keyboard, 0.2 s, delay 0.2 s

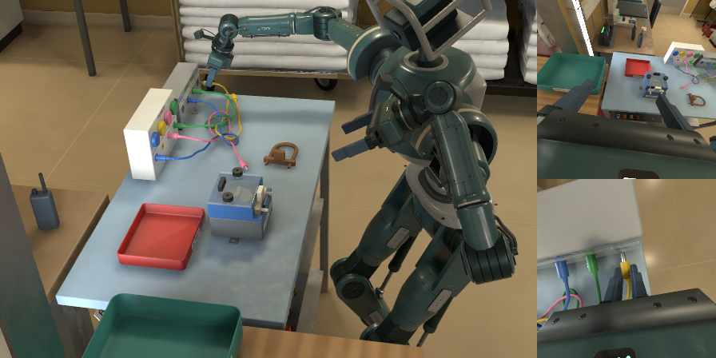R -236 1120 2049, -37 93 7, 18 0 98, 14. L 117 787 1177, -85 51 15, 24 12 96, 110. Base. Camera 1189, -2 60 80, 100 4 0

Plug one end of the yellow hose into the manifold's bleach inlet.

R> a9 w2 x14
